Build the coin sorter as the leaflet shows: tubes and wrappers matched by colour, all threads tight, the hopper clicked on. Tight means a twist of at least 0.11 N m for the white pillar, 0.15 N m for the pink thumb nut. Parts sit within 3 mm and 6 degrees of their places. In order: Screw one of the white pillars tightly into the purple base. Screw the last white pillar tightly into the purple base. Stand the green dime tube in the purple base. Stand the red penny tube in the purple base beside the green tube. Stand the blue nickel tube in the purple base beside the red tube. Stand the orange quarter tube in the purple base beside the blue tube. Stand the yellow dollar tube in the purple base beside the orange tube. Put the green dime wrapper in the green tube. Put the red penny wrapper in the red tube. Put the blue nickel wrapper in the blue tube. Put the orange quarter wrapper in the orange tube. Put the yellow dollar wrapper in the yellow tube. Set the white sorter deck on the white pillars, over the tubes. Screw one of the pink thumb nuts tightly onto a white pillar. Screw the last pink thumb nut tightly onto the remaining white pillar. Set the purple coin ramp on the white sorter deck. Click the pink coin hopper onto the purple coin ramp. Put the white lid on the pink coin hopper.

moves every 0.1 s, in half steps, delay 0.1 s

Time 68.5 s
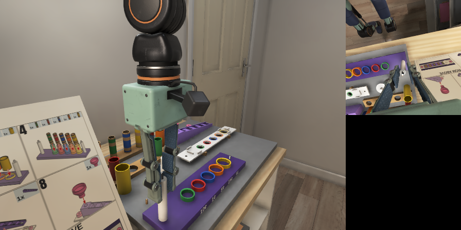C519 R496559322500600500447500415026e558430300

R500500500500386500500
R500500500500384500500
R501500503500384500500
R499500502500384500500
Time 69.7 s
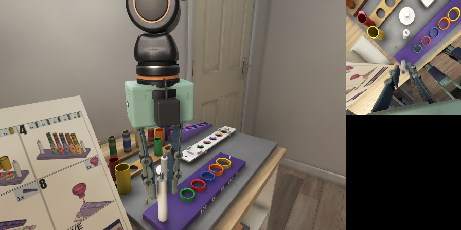C519 R496559322500600500590500543026e561430316

R500500500500390500500
R500500500500406500500
R500500500500430500488
R500500500500462500500
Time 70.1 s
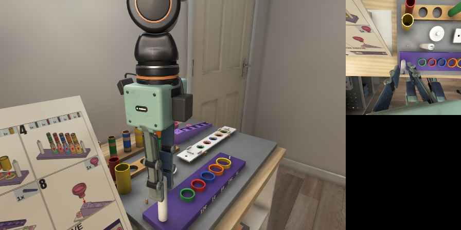C519 R496559322500600500537500593026e562431320

hold
hold
hold
hold
R500500500500528500496
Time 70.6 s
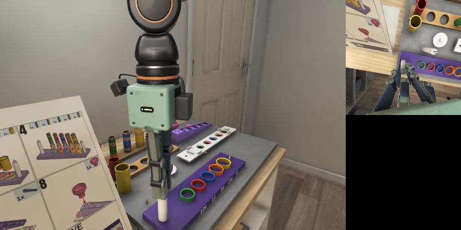C519 R496559322500600500527500596017e562431321

R500500500500560500500
R500500500500588500500
R500500500500604500500
R500500500500610500500
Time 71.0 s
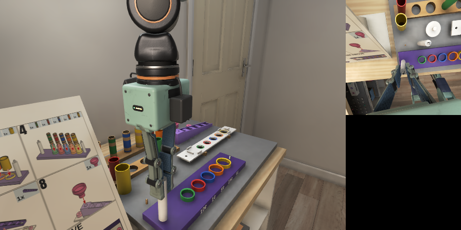C519 R496559322500600500562500578017e562430319

R500500500500616500500
R501500498500614500500
R501500498500616500500
R501502498500614500500
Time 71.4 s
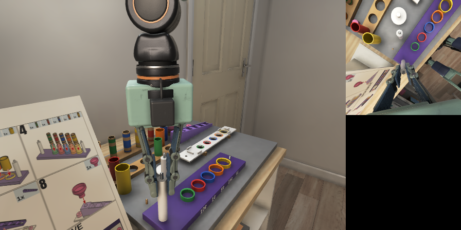C519 R496559322500600500600500506017e561430314

R501502498500614500500e492498470
R501502498501614498500
R501502498501616498500
R501502498500614500500
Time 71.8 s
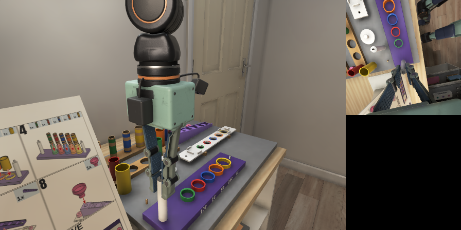C519 R496559322500600500569500428017e559429308

R502502497500614500500
R502502497500614500500
R502502497498614499500
R500502496498614499500
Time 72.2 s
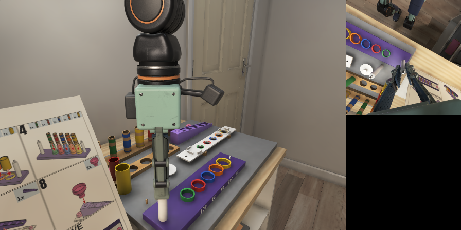C519 R496559322500600500491500400017e559429303

R500502496498614499500
R500502496498614499500e491506469
R501502494498614499500
R501502494500616500500
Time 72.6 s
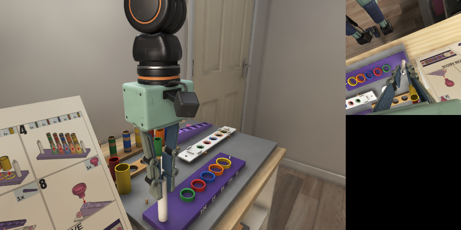C519 R496559322500600500426500433017e557430298

R501504494498616499500
R501504494498614499500
R500504493499612497500
R500504493499614497500
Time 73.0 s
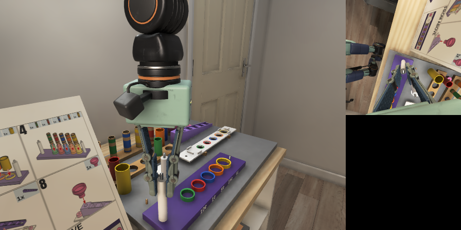C519 R496559322499600500403499524017e556431292

R500504493498616499500
R500504493498616499500e487516460
R500504493498614499500
R500504493499614497500
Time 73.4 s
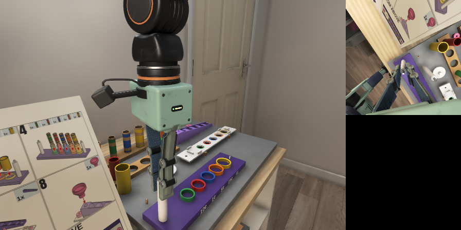C519 R496559323500600500454500589017e553434284

R500504493499612497500
R500504493498594499500
R500504493500568500510
R500504493498538499509
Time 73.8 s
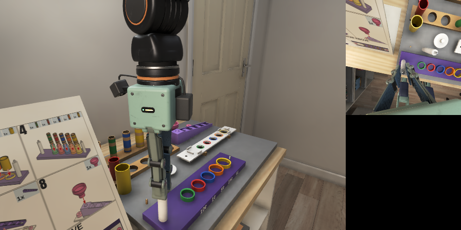C519 R496559323500600501532499595017e551437277

R500504496
R501502503
R502502501500494500500
R500500500500470500500
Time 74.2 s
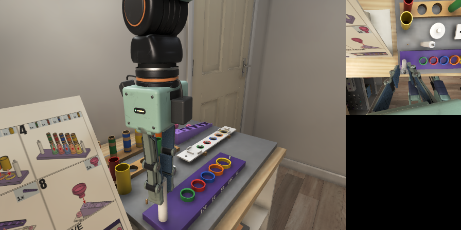C519 R496560322500600500547500588026e550438275

R500500500500442500500
R500500500500414500500
R500500500499394502500
R500498500499388502500
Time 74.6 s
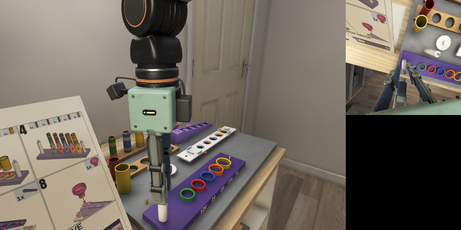C519 R496560322501600500508500600026e551436279

R502498501499386502500
R500500500500382500500
R500500500500384500500
R500500500499384502500
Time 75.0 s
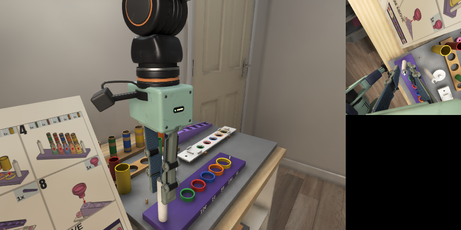C519 R496560322501600500431500572026e554433288

R502500501499384502500
R502500501500384500500e507494523
R500500500500386500500
R499498502499384502500
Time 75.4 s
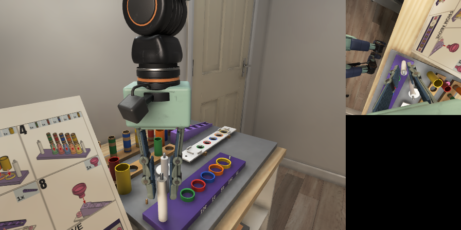C519 R497560322501600500400501494026e556431294

R501498503499386502500
R502500501500386500500
R500500500500382500500
R499500502500386500500
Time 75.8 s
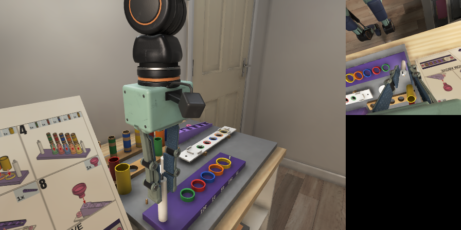C519 R497560322500600500432500427026e558430300

R499500502500386500500
R499500502500384500500
R499500502500382500500
R500500500500386500500
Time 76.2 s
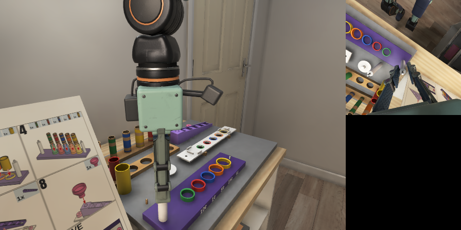C519 R496560322501600500522500403026e559430306

R500500500500386500500
R500500500500384500500e503500518
R500500500500384500500
R500500500500384500500
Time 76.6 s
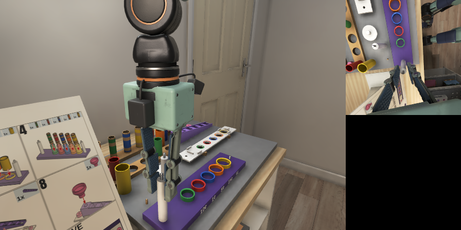C519 R496560322500600500588500453026e560430311

R499500502500384500500
R500500500500384500500
R500500500500386500500
R500500500500386500500
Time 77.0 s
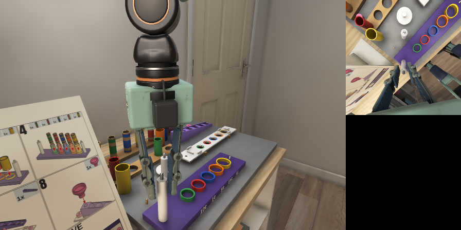C519 R496560322500600500593500537026e561430316

R500500500498388499500
R500500500498408499500
R500500500500432500486
R500500500502460501500
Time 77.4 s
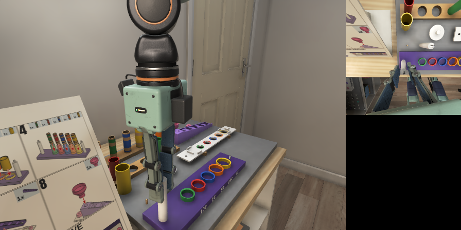C519 R496560322501600500539500592026e562431322

hold
hold
hold
R500500500498500499493
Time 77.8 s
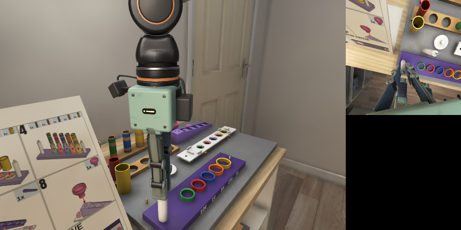C519 R496560322500600500522499598017e562431323

R500500500498500499504
hold
hold
hold
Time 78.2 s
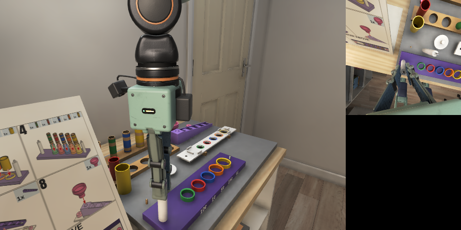C519 R496560322500600500522500598017e562431323

hold
R500500500500530500500e498496485
R500500500500562500500
R500500500500588500500
R500502500500606500500
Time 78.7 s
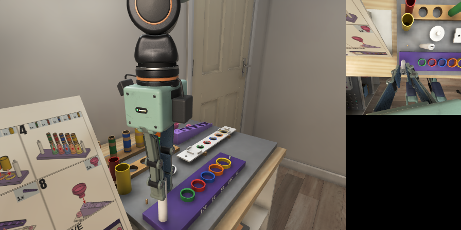C519 R496560322501600500550500587017e562431321

R501502498500616500500
R501502498500616500500
R501502498500616500500
R501502498500616500500
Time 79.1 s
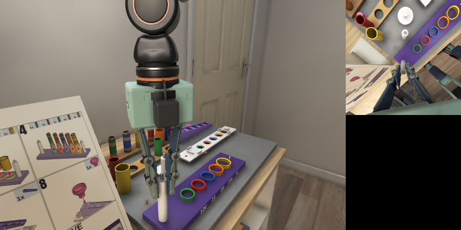C519 R496560322501600500598499520017e561430316

R501502498500618500500
R501502498500618500500
R502502497500616500500e495498469
R502502497500616500500
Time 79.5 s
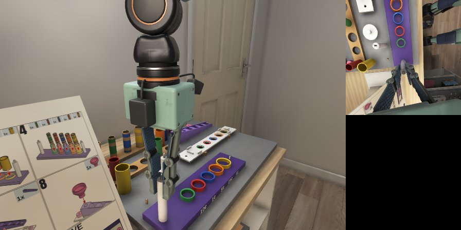C519 R496560322500600500578500437017e560430311

R502502497500616500500
R502502497500616500500
R502502497499616497500
R501502494498616499500
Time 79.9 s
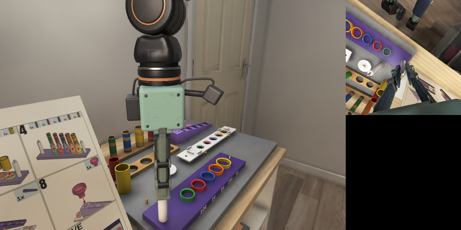C519 R496560322500600500502500400017e559429305

R501502494498616499500
R501502494498616499500
R501502494498616499500e492506467
R501502494498616499500
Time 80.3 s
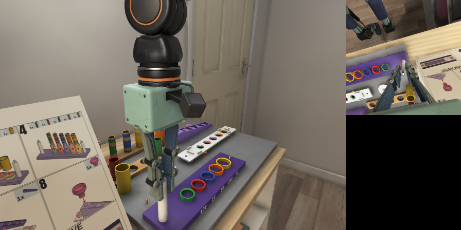C519 R496560322500600500425500434017e558430300

R500504493498614499500
R500504493498616499500
R500504493498616499500
R500504493498616499500
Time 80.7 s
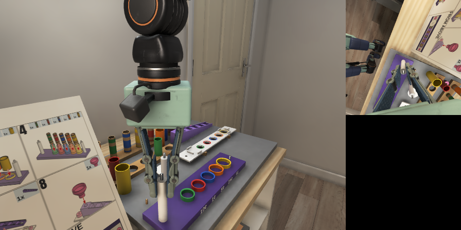C519 R496560322500600500400500504017e556431293

R500504493498614499500
R500504493498616499500e484514460
R499504495498616499500
R499504495499618497500
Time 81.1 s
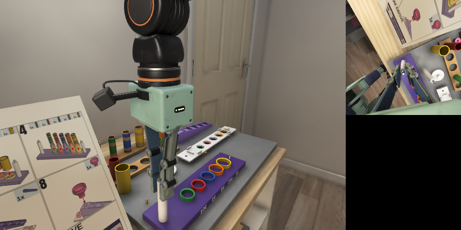C519 R496560322499600501448499585017e554433286

R499506495498616496500
R500506496498612499500
R501506494498596499500
R501506494498572499500
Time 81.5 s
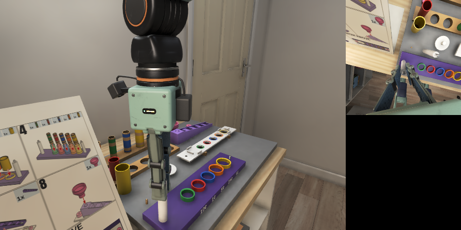C519 R496560323500600501528500596017e551437278

R501504494498540499500
hold
R502504492498502499500
hold
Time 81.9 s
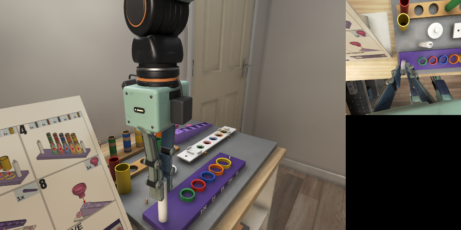C519 R496560323499600501551500586017e550439275

R502504492498500499510
hold
hold
hold
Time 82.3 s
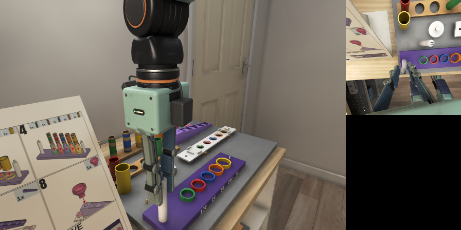C519 R496560322500600500551500586027e550439274

R501498503
R500486500
R500470500e509500485
R501456503e513500475
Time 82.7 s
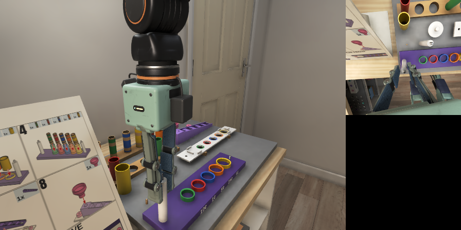C519 R496558322500600500551500586027e550438274

R501448503501496498500e514500476
R499452509501478498500e513496489
R500466516500458500505e510490511
R499476525500434500500
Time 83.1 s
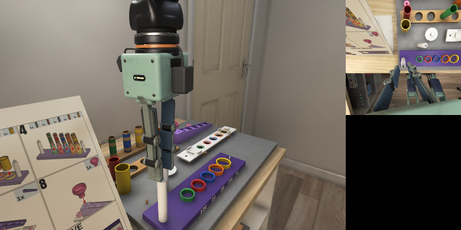C519 R496548323500600500542500591027e554438270

R500482531500416500500
R499488532500408500500
R499494532499408502500
R499498532499406502500
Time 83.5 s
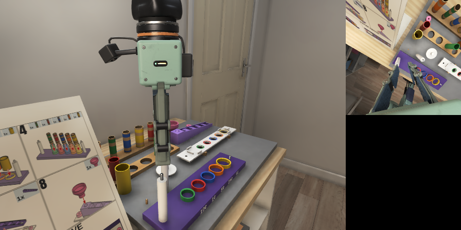C519 R496545329500600500489500599032e556433279

R502500532500406500500
R499502532500406500500
R498504531499408502500
R500506531501408503500
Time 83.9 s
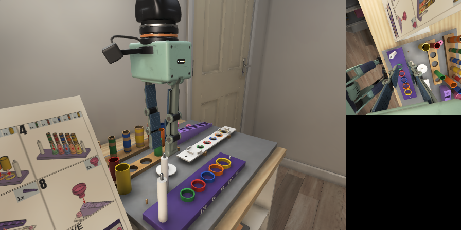C519 R496545336501600500427501568032e556431289

R500508531502406501500
R500510531500404500500e493502528
R499512530500406500500
R501516526500410500500
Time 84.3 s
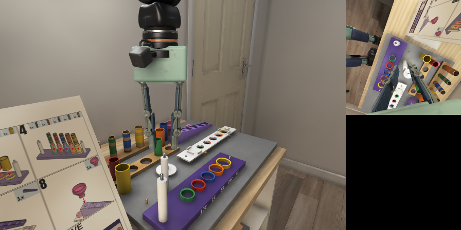C519 R496547343500600500400500496032e556431296

R501516522499418502500
R501516514499442502500
R499512509502468501500
R499508502502486501500
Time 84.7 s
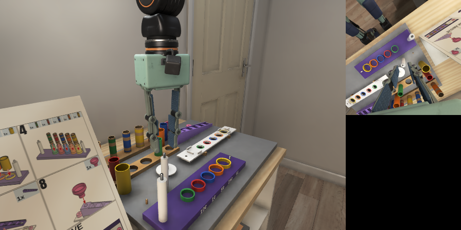C519 R496550347500600499414500450032e555431302

R500502500500496500500
hold
hold
hold
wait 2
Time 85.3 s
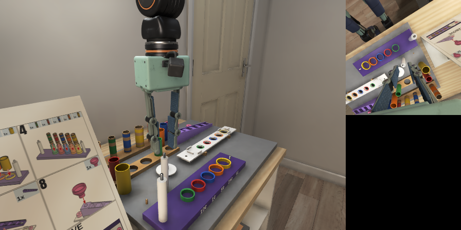C519 R496551347500600500417500445032e554432303

R500516500
R499532502
R499546502
R499552502
